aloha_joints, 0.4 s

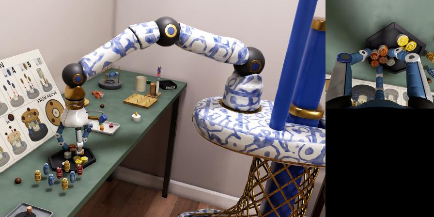R joints -25 68 16 55 -18 60 -28, 583 323 808, -1 -2 -100, 37 93 -2, 43, tips 0 -30 146, 25 14 146, -26 14 146. Torso joints 538. Base. Camera 159 1282 1405, 14 -91 -39, -98 -19 10
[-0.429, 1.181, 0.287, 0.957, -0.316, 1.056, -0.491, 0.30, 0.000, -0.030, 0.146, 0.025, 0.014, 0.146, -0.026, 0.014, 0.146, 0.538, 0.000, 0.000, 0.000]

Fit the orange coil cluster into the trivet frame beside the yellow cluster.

[-0.428, 1.181, 0.287, 0.957, -0.316, 1.056, -0.491, 0.31, 0.000, -0.032, 0.147, 0.026, 0.014, 0.146, -0.027, 0.014, 0.146, 0.538, 0.000, 0.000, 0.000]
